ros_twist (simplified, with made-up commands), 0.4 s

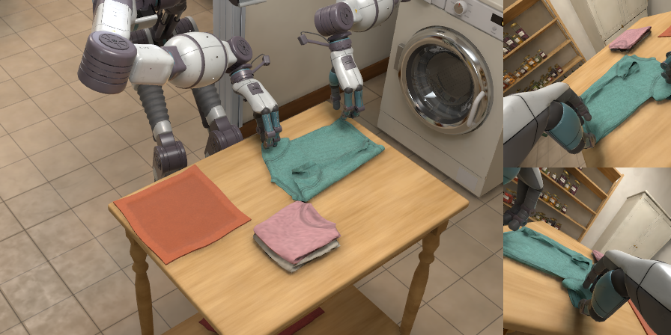R 586 20 827, 34 -1 -94, 94 -1 34, 25, tips 23 36 152, 30 82 154, 6 82 154. L 595 253 863, 0 0 -100, -100 -3 0, 28, tips 21 -33 154, 30 -82 155, 6 -82 154. Base. Camera 1913 -742 2073, -66 36 -66, 45 89 3

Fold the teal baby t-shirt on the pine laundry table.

right_twist: {linear: {x: -0.013, y: -0.038, z: -0.004}, angular: {x: 0.00, y: 0.18, z: -0.07}}
right_gripper: {position: 0.033}
right_thumb: {thumb_x: -0.003, thumb_y: -0.005, thumb_z: 0.003}
right_index: {index_x: 0.000, index_y: 0.000, index_z: 0.000}
right_middle: {middle_x: 0.000, middle_y: 0.000, middle_z: 0.000}
left_twist: {linear: {x: 0.000, y: 0.000, z: 0.000}, angular: {x: 0.00, y: 0.00, z: 0.00}}
left_gripper: {position: 0.028}
left_thumb: {thumb_x: 0.000, thumb_y: 0.000, thumb_z: 0.000}
left_index: {index_x: 0.000, index_y: 0.000, index_z: 0.000}
left_middle: {middle_x: 0.000, middle_y: 0.000, middle_z: 0.000}
cmd_vel: {linear: {x: 0.000, y: 0.000}, angular: {z: 0.000}}
